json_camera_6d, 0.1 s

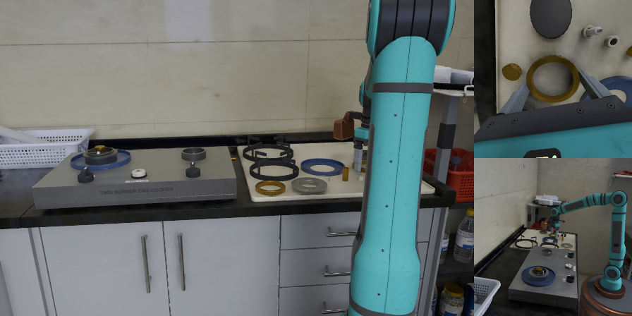R 419 19 1178, 1 95 30, -81 18 -55, 97. Camera 402, -2 -95 -30
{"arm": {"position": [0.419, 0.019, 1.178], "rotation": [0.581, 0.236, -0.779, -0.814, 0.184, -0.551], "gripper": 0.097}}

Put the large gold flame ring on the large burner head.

{"arm": {"position": [0.399, -0.018, 1.164], "rotation": [0.581, 0.235, -0.779, -0.814, 0.187, -0.550], "gripper": 0.087}}
